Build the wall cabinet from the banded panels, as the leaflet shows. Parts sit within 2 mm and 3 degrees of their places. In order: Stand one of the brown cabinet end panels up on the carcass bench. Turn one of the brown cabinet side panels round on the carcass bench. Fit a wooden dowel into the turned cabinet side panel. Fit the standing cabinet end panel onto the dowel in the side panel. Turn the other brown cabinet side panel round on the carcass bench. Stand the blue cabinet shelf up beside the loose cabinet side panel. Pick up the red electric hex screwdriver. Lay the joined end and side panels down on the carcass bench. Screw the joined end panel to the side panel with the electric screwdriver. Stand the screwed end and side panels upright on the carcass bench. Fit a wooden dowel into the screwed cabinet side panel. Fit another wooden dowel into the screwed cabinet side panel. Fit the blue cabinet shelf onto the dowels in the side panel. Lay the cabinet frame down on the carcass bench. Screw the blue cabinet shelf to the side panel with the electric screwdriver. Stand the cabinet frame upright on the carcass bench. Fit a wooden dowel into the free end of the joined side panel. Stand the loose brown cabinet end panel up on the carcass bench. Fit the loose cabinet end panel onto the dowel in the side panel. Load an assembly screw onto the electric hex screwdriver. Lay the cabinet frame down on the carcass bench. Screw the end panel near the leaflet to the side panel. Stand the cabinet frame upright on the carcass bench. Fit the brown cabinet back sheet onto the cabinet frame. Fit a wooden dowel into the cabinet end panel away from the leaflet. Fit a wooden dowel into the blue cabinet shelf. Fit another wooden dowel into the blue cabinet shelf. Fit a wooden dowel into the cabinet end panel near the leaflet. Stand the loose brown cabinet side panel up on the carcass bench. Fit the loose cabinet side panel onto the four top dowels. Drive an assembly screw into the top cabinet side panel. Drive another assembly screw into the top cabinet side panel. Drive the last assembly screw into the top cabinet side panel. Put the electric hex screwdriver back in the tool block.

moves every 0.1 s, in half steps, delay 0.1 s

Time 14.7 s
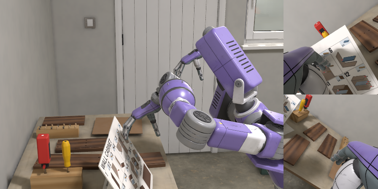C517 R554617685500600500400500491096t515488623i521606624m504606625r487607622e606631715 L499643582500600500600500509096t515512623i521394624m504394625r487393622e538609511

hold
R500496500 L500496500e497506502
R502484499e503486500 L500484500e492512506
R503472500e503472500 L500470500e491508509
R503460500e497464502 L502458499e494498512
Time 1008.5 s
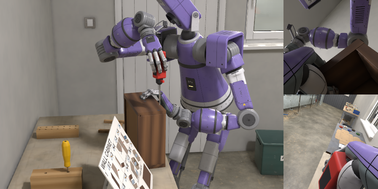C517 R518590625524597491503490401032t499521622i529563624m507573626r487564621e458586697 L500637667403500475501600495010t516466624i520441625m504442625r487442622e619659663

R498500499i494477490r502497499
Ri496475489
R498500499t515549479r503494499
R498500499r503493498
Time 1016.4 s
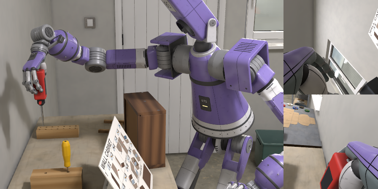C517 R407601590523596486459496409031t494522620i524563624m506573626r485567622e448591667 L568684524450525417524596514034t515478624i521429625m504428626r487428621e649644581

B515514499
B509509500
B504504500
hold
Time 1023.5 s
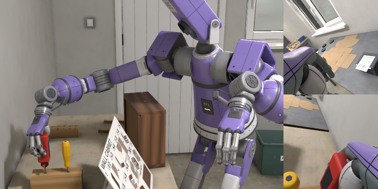C517 R409659580523596486459496409031t494522620i524563624m506573626r485567622e454614665 L554619484489597477540526588034t515478624i521429625m504428626r487428621e637610528

R502508501
R500508500
R500508500502500501500
R500498500
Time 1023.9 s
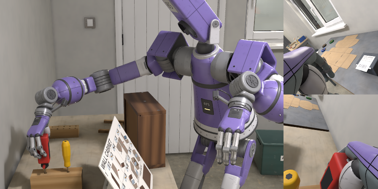C517 R409660580522596485459496409031t494522620i524563624m506573626r486567622e455615665 L554619484489597477540526588034t515478624i521429625m504428626r487428621e637610528

hold
hold
hold
hold
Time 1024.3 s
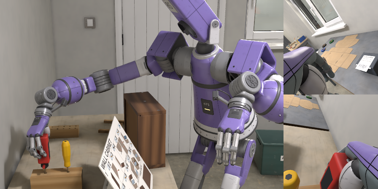C517 R408660580522596486459496409031t494522620i524563624m506574626r486567622e454614665 L554619484489597477540526588034t515478624i521429625m504428626r487428621e637610528

hold
R501500502t506526494i497488496m499490497r502495499
Rt500501500i500499500m500499500r500499500
Rt500499500i500501500m500501500r500501500
Rt500499500i500501500m500501500r500502500
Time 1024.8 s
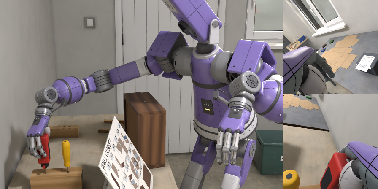C517 R409660580522596486459496409034t494520621i524565624m506575627r485567622e454614665 L554619484489597477540526588034t515478624i521429625m504428626r487428621e637610528

Rt500499500i500501500m500502500r500503500
Rt500498500i500501500m500502500r500504500
Rt509492502i499509501m499507499r500510500
Rt516487503i498518501m499511499r502516500
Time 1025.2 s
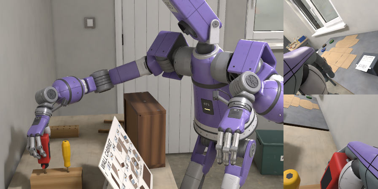C517 R409660580522597486459496409040t494518621i525568624m506578627r485571622e454614665 L554619484489597477540526588034t515478624i521429625m504428626r487428621e637610528

Rt519484503i498525500m499513499r502517500
Rt520488501i497522498m499507499r502510500
Rt508498501i495514498m499501500
Rt501504500i498498500m500498500r501500500
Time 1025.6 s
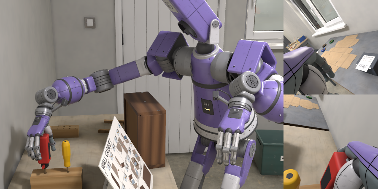C517 R409660580522597486459497409077t518501624i521595624m504590625r487588622e454614665 L554619484489597477540526588034t515478624i521429625m504428626r487428621e637610528

Rt497513501i500489502m500498500
Rt499519499i501484501m500496499r500497500
Rt499510500i501492501m500499500
Rt500506500i500494500m500495500r500493500
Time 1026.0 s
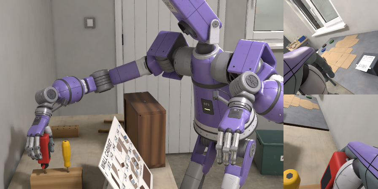C517 R409660580522597486459497409055t516516624i520584625m504586625r488587622e454614665 L554619484489597477540526588034t515478624i521429625m504428626r487428621e637610528

Rt500507500i500494500m500494500r500492500
Rt500509499i500493499m500494499
Rm500495500r500495500
Rt500504499i500499500m500499500r500499500
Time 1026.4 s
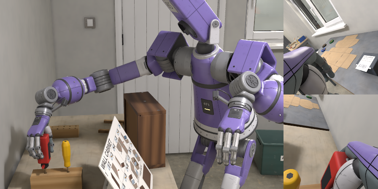C517 R409660580522596486459497409047t516517624i521578625m504580625r487578622e454614665 L554619484489597477540526588034t515478624i521429625m504428626r487428621e637610528

Rt500499500i500503500m500503500r500503500
Rt500498500i500504500m500505500r500504500
Rt500498500i500504500m500505500r500505500
Rt500498500i500504500m500504500r500504500
Rt500497500i500504500m500503500r500504500
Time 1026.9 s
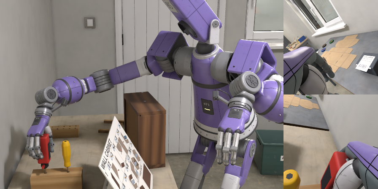C517 R409660580522596486459497409053t517515624i521581625m504584625r487582622e454614665 L554619484489597477540526588034t515478624i521429625m504428626r487428621e637610528

Rt499489500i500510500m500508500r500508500
Rt499481499i500516500m500513500r500513500
Rt498477498i500519499m500513500r500513500
Rt499489500i500509500m500507500
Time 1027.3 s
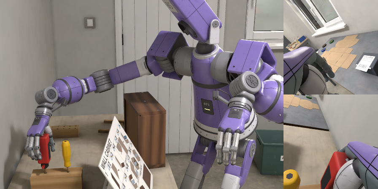C517 R409660580522597486459496409075t516504624i521593625m504593625r487591622e454614665 L554619484489597477540526588034t515478624i521429625m504428626r487428621e637610528

Rt500498500i500500501m500502500
Rt500504501i500495501
Ri500497501m500499500r500499500
Rt500508502i500497501m500497500r500496500
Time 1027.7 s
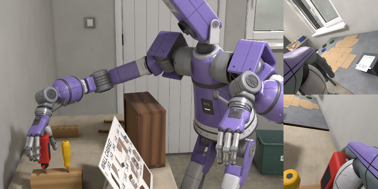C517 R409660580522597486459496409092t515493624i521601626m504600625r487599622e454614665 L554619484489597477540526588034t515478624i521429625m504428626r487428621e637610528

Rt500513502i500495501m500496500
Rt500509502i500495501
Rt500504500i500496500r500498500
R500498500t500499500i500501500r500499500
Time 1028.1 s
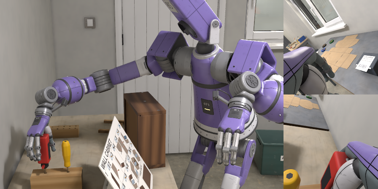C517 R409660580522597486459496409078t515503626i521596627m504596625r487595622e454614665 L554619484489597477540526588034t515478624i521429625m504428626r487428621e637610528

R500492500t500497500i500502500m500501500r500501500
R500486500t500496500i500503500m500502500r500502500
R500482500t500497500i500502500m500503500r500503500
R498484499t500494499i500505499m500508500r500508500
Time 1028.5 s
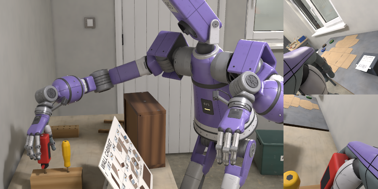C517 R409658580522596486459497409082t515500626i521598627m504597625r487596622e454614666 L554619484489597477540526588034t515478624i521429625m504428626r487428621e637610528

R498484499t500491498i500505498m500509500r500509500
R500488500t501492498i500506498r500508500
Rt501494498
hold
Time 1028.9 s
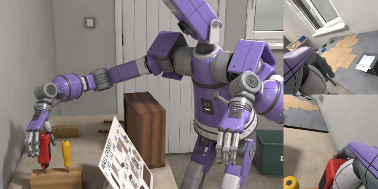C517 R409655580522597486459496409096t515491624i521603625m504606625r487605622e454613666 L554619484489597477540526588034t515478624i521429625m504428626r487428621e637610528

Rt500498499
hold
hold
hold
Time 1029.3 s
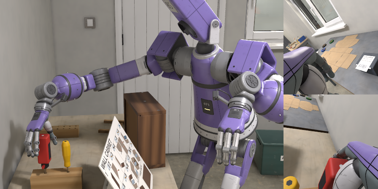C517 R409655580522596486459497409096t515488623i521605624m504606625r487607622e454613666 L554619484489597477540526588034t515478624i521429625m504428626r487428621e637610528

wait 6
R500478500
R500454500
R500434500
R500424500
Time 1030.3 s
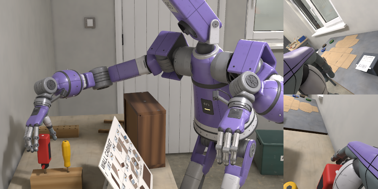C517 R409648580522597486459497409096t515488623i521605624m504606625r487607622e453611666 L554619484489597477540526588034t515478624i521429625m504428626r487428621e637610528

R500422500
R501424504498500499500
R505432526498504499500
R511444553500508500500
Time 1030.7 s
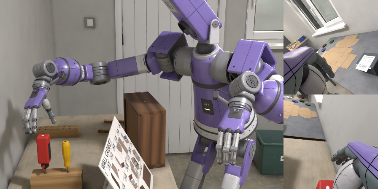C517 R409631581522596485458496409096t515488623i521605624m504606625r487607622e452605666 L554619484489597477540526588034t515478624i521429625m504428626r487428621e637610528

R515460575500510500500
R518474589501512498500e522460596
R519478591501514498500
R519478593500514500500
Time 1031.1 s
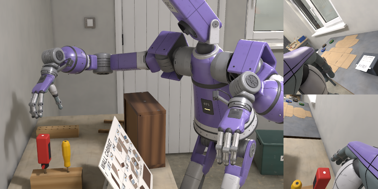C517 R412623598521596484450496413096t515488623i521605624m504606625r487607622e455598683 L554619484489597477540526588034t515478624i521429625m504428626r487428621e637610528

R519478591500512500500
R519478593501512498500
R519478591501512498500
R517480584500512500500
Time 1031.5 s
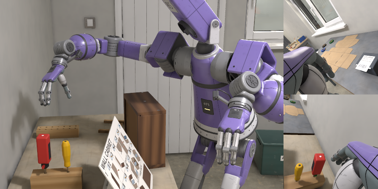C517 R416618619519597482442496419096t515488623i521605624m504606625r487607622e465582703 L554619484489597477540526588034t515478624i521429625m504428626r487428621e637610528

R512484564500510500500
R508490544501506498500
R502496521
hold
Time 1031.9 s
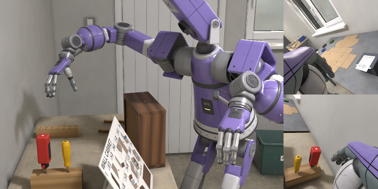C517 R419615631518596480437496423096t515488623i521605624m504606625r487607622e476569712 L554619484489597477540526588034t515478624i521429625m504428626r487428621e637610528

R500500500500500500500
hold
hold
hold
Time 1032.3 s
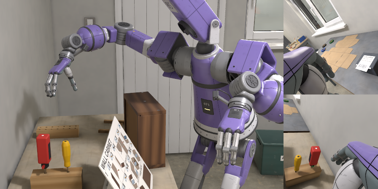C517 R419615632518596480437496423096t515488623i521605624m504606625r487607622e477568713 L554619484489597477540526588034t515478624i521429625m504428626r487428621e637610528

hold
hold
hold
hold
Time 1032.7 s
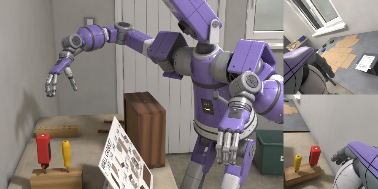C517 R419615632518596480437496423096t515488623i521605624m504606625r487607622e477568713 L554619484489597477540526588034t515478624i521429625m504428626r487428621e637610528

hold
hold
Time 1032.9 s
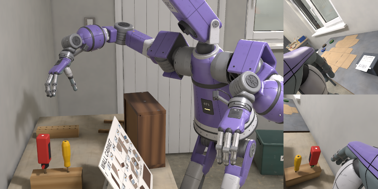C517 R419615632518596480437496423096t515488623i521605624m504606625r487607622e477568713 L554619484489597477540526588034t515478624i521429625m504428626r487428621e637610528

hold
hold
hold
hold
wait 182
done
